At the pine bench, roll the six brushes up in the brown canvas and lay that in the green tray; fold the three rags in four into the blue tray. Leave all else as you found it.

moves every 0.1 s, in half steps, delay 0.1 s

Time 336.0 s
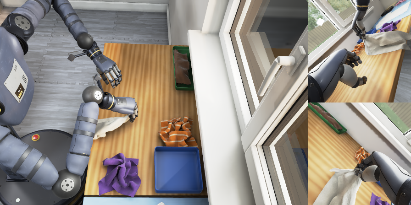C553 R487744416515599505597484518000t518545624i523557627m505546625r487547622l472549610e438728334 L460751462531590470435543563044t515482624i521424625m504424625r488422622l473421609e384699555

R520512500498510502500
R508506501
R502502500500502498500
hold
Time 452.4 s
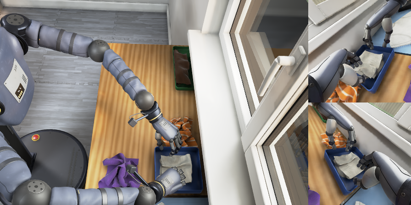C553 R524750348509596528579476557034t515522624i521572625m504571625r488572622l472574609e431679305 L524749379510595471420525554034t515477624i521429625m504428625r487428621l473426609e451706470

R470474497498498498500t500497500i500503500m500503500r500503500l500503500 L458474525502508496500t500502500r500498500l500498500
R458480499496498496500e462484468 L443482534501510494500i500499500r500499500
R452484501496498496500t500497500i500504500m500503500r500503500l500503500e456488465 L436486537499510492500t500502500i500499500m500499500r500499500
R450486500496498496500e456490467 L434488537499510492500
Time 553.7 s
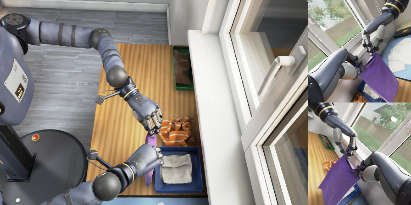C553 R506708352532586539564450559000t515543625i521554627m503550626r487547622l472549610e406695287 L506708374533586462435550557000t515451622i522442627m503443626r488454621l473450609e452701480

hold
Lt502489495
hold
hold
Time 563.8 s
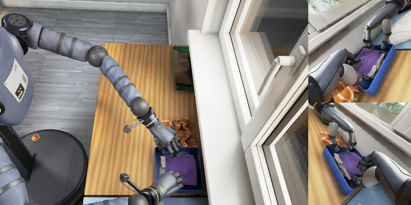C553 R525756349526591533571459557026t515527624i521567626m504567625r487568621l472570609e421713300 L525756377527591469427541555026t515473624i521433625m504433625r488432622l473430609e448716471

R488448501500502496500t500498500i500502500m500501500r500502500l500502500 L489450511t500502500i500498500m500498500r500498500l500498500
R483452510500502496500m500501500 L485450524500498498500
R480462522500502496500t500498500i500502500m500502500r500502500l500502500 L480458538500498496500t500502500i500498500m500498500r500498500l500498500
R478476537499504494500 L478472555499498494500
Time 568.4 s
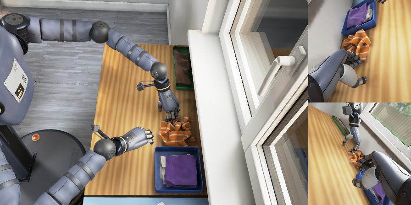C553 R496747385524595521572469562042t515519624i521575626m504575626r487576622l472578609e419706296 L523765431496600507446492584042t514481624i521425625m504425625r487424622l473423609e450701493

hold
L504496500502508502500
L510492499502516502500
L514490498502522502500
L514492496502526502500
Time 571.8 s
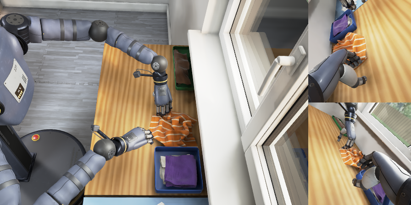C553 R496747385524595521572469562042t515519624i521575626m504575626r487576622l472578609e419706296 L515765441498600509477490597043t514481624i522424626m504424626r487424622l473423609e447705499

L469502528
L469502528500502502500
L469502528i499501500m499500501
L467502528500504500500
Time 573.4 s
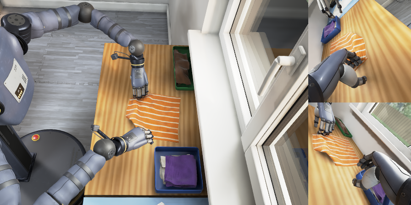C553 R496747385524595521572469562042t515519624i521575626m504575626r487576622l472578609e419706296 L489766464499600508485492598042t514481624i521425625m505424625r487424622l473423609e427705531

hold
L500502502502500502500
Lm500499500
Lm500499501
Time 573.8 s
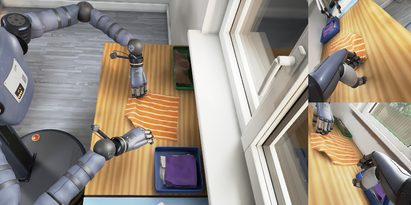C553 R496747385524595521572469562042t515519624i521575626m504575626r487576622l472578609e419706296 L488766465499600509485491598042t514481624i521425625m504425624r487424622l473423609e426705532

R496500500 L500500500500500500500t501501501i499500500r500499500l500499500
R492500499 L500496502
R483500494502498500500 L500486504498500500500t500502500i499498499m500498500r500498500l500497500
R471500491502496498500 L503474506496500498500t500502500r500498500
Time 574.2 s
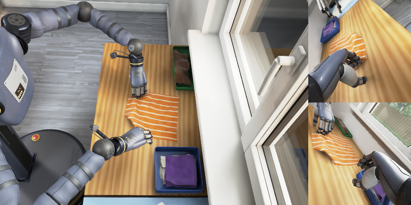C553 R495747385524595521572469562042t515519624i521575626m504575626r487576622l472578609e418706296 L488765465498600508485492598043t515482625i521425625m504424625r487424622l473422609e426705532

R462500488502496498500 L504472504496502498500t500504500i500495500m500496500r500496500l500496500
R458498488504498496500 L508476497496504500500
R458500488504498496500 L513484491496506500500t500505500i501495501m500494500r500495500l500497500
R458502488504496498500 L519490486498508500500r500496500l500497500
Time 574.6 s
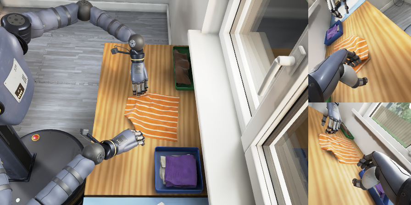C553 R487747382526594523569465563042t515519624i521575626m504575626r487576622l472578609e411705292 L489760465499600505487495599051t515486625i520420625m504421625r487420622l473418609e426704533

R456500487504496498500 L522494483498508500500t500506500i500495500m500494500r500494500l500496501
R456500487504496498500 L522496483498508498500i500496500
R457500489504496498500 L522494483498508498500t500506500i500494500m500495500r500494500l500494499
R458500488504496496500 L522494481496510500500
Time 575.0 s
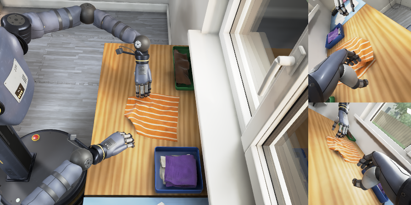C553 R477747380527592527567462564042t515519624i521575626m504575626r487576622l472578609e403704287 L494758461500600503493497600063t515492625i521414625m504414625r487414622l473413610e430705528

R458500488502496496500 L522494481496510500500t500506500i500495500m500494500r500495500l500494498
R461500490502496498500 L522496483498508500500i500496500
R469500491 L522496483498508498500t500506500i500495500m501494500r500495500l499496498
R479502494502498500500 L520500482498508498500i500496500
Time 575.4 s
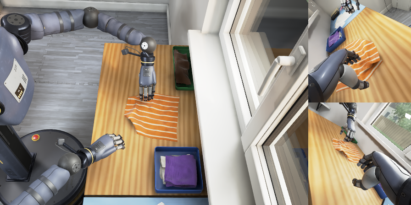C553 R468747377529591529564459565042t515519624i521575626m504575626r487576622l472578609e394701283 L499757457499600501500499600075t515498625i521408626m503408625r487408622l473407608e435705522

R488502497502498500500 L520504480498508500500t500505500i500495500m500495500r500494500l499495498
L522506477500508500500r500496500
L521508476500508500500t500505500i500495500m500495500r500495500l500493497
L521508476500508500500l500496498
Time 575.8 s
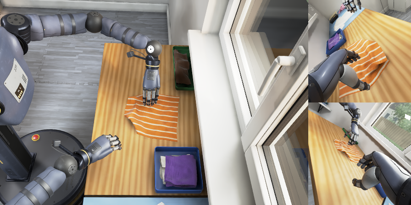C553 R466747377529591530563458565042t515519624i521575626m504575626r487576622l472578609e391700282 L504758453500600500506500600086t515504625i521403626m504403625r487402622l472402606e439706515

L522508477498508500500t500505499i500495499m500495500r500495500l500496498
L522508477498508500500
L520510478500506500500t501505499i500495499m500495500r500495500l500497498
L520510478500506498500
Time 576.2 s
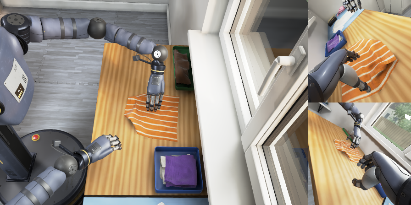C553 R466747377529591530563458565042t515519624i521575626m504575626r487576622l472578609e391700282 L508760447499600499512501599096t514509624i521397625m504397626r487397622l472398604e444707505

L514512484500506498500m500497500r500497500l500498499
L509518491500504500500
L504518496l499497498
L502514498
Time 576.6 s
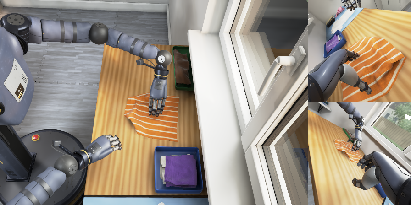C553 R466747377529591530563458565042t515519624i521575626m504575626r487576622l472578609e391700282 L511763444499600499516501599096t516512623i521394624m504394626r487393622l472397603e447708498

L500508500
hold
hold
L500500502
L500504500
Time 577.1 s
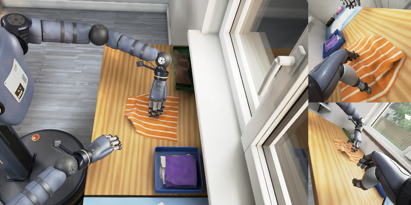C553 R466747377529591530563458565042t515519624i521575626m504575626r487576622l472578609e391700282 L511765444499600499516501599096t516512623i521394624m504394626r487393622l473399604e447708497

L500508500
L500510500
L500508500
L500508500
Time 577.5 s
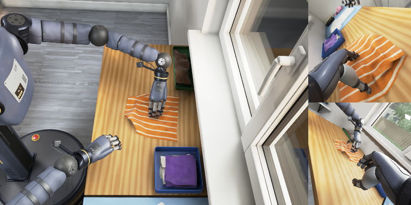C553 R466747377529591530563458565042t515519624i521575626m504575626r487576622l472578609e391700282 L511767444499600499516501599096t516512623i521394624m504394625r487393622l473399604e447709496

L498508500
L498508500500498500500t499500500
R502500500 L496506502500494500500
L490506505500486500500
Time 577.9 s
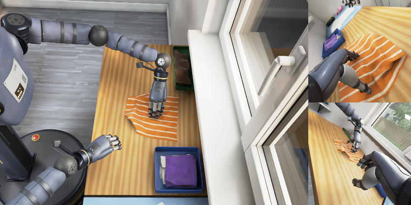C553 R466747377529591530563458565042t515519624i521575626m504575626r487576622l472578609e391700282 L511767444500600498515502599096t515513623i521394624m504394625r487393622l473399604e447710497

L487506506500480500500
L485506506500476500500
L485506508500474502500t502498501
L483506508500472502500
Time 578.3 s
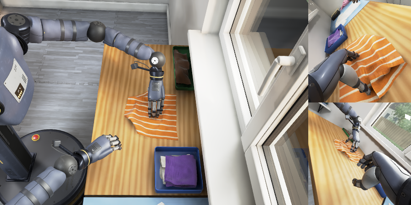C553 R466747377529591530563458565042t515519624i521575626m504575626r487576622l472578609e391700282 L509767445501600498499502600096t513513622i521394624m504392625r487393622l473399604e443711505

L483506506500472500500t503498501m500502500
L483506506500474500500
L483506508500474502500
L483506506500474502500t503498501m500502501
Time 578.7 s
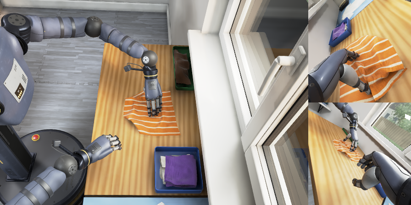C553 R466747377529591530563458565042t515519624i521575626m504575626r487576622l472578609e391700282 L505767446501600499479502598096t514513623i521394624m504393625r487393622l473399604e439712514

L480508504498474502500
L478508500498472500500
L474508499500472500500t503499501m500503500
L471508495500474502500
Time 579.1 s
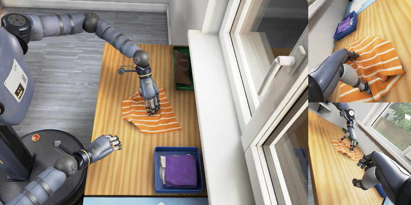C553 R466747377529591530563458565042t515519624i521575626m504575626r487576622l472578609e391700282 L502767446502600498460502592096t514512623i521394624m504393625r487393622l473399604e434711520

L471506491500474502500
L473506491498474502500
L473508493498476500500
L479506494500482500500
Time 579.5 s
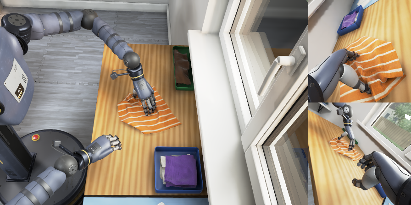C553 R466747377529591530563458565042t515519624i521575626m504575626r487576622l472578609e391700282 L496767445501600499443502582096t515512623i521394624m504395625r487393622l473399604e431710525

L485506496500488502500
Lm501500501
Lt502498501
L496508500m501500501
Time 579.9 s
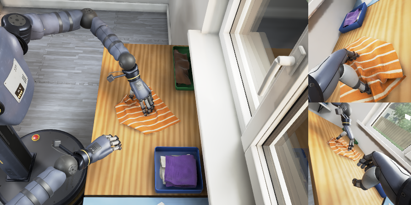C553 R466747377529591530563458565042t515519624i521575626m504575626r487576622l472578609e391700282 L494767444501600499437502578096t516512623i521394624m504395625r487393622l473399604e430710526

hold
L500500500500500500500t501498500
L500498500m501500500
L498496500500498502500t500499500m500499500
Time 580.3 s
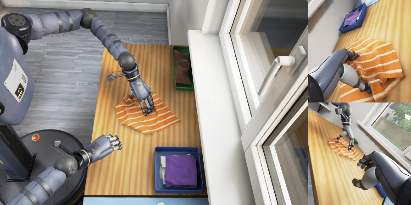C553 R466747377529591530563458565042t515519624i521575626m504575626r487576622l472578609e391700282 L494766444502600499437502578096t517511623i521394624m505394626r487393622l473399604e430710526

L496482500m499499499
L494470503502496502500t499502500
L485468508502494502500t499502500
L475470511502492502500
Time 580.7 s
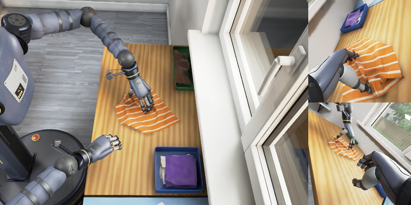C553 R466747377529591530563458565042t515519624i521575626m504575626r487576622l472578609e391700282 L493762444500600500435500576096t516512623i521394624m504394625r487393622l473399604e430708527

L462474518502490504500
L452478523504488504500
L446484524504486504500
L442492522502488504500
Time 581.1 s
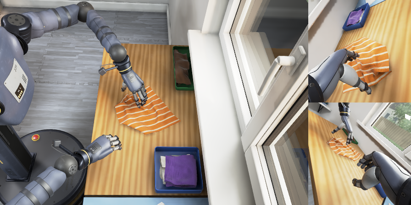C553 R466747377529591530563458565042t515519624i521575626m504575626r487576622l472578609e391700282 L484757449498600502429497571096t515512623i521394624m504394625r487393622l472398604e426705532

L438500521500490502500
L436502521500490502500
L436504521502490502500
L438506519502490502500e465492526
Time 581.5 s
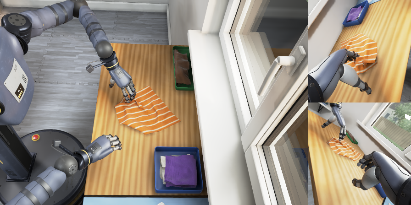C553 R466747377529591530563458565042t515519624i521575626m504575626r487576622l472578609e391700282 L470756454497600503423496564096t515512623i521394624m504394625r487393622l472398604e418704539

L449510514500492502500e472492519
L465514510500496502500
L481522506500498502500
L492526503
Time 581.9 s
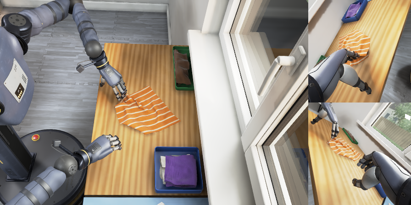C553 R466747377529591530563458565042t515519624i521575626m504575626r487576622l472578609e391700282 L460759456496600503420495560096t515512623i521394624m504394625r487393622l472398604e411703544

L496528500
L498526498
L500520498
L500512500
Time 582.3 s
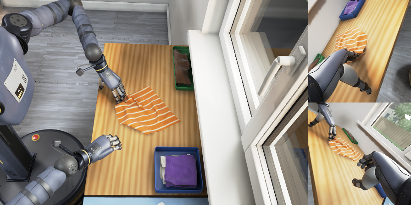C553 R466747377529591530563458565042t515519624i521575626m504575626r487576622l472578609e391700282 L459765456495600503420494560096t515512623i521394624m504394625r487393622l472398604e410706544

L500506500
hold
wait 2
L500504502
Lm501500501
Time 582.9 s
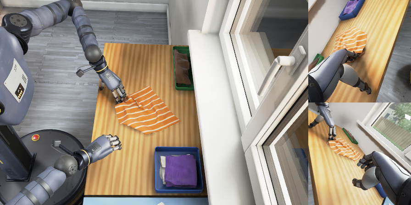C553 R466747377529591530563458565042t515519624i521575626m504575626r487576622l472578609e391700282 L459766456496600503420495560096t515512623i521394624m504394625r487393622l472398604e410707544

hold
L497504506502504500500
L487504509502508500500
L479504512500512502500
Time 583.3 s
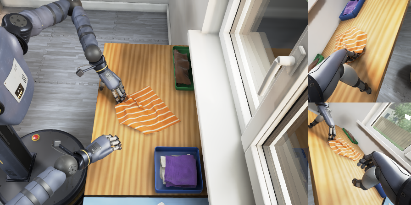C553 R466747377529591530563458565042t515519624i521575626m504575626r487576622l472578609e391700282 L459766457497600503421496561096t516512623i521394624m505393625r487393622l472398604e409706544

L473504515500514500500m500502501
L471504515500514500500
L471504515498514500500
L471506515498514500500m500504501
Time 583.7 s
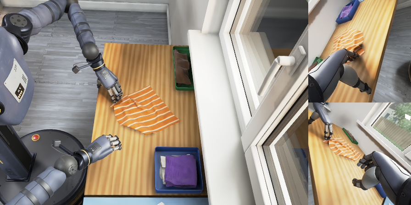C553 R466747377529591530563458565042t515519624i521575626m504575626r487576622l472578609e391700282 L454766460498600503427497568096t515512623i521394624m504391625r487393622l472398604e404704547

L472506517496512498500m500504500
L472508517493512495500m500505500
L470510515491512493500
L471510513487512491500
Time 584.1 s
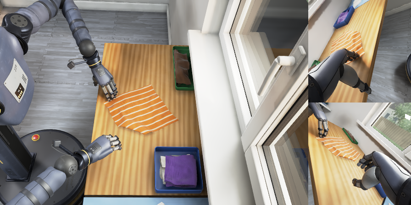C553 R466747377529591530563458565042t515519624i521575626m504575626r487576622l472578609e391700282 L449767463502600499434502575096t515512623i521394624m504393625r487393622l472398604e396701551

L473510513485510490500m500503501
L477508513489508491500
L483506510491506495500
L490504505494504497500m500501500
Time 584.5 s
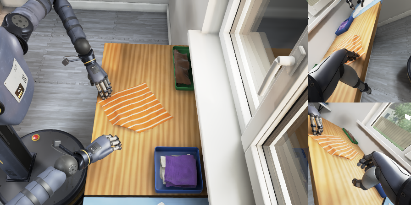C553 R466747377529591530563458565042t515519624i521575626m504575626r487576622l472578609e391700282 L443768465509599489441514579096t515512623i521394624m504395625r487393622l472398604e386698554

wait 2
Lm500499500
hold
L500498500
R498500504 L500492500
